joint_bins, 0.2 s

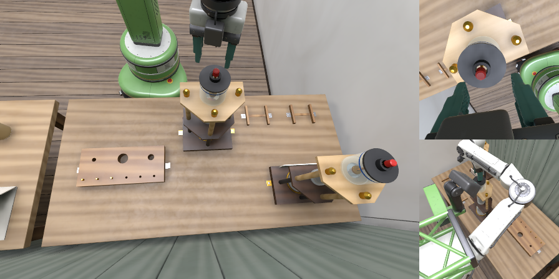R joints -9 106 -82 101 107 -95 119, 647 436 1190, 0 1 -100, -13 -99 0, 59. Torso joints 468. Base. Camera 963 424 1541, -31 4 -95, -7 100 7

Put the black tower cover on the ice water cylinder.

141 132 138 153 136 128 142 254 128 128 128 128
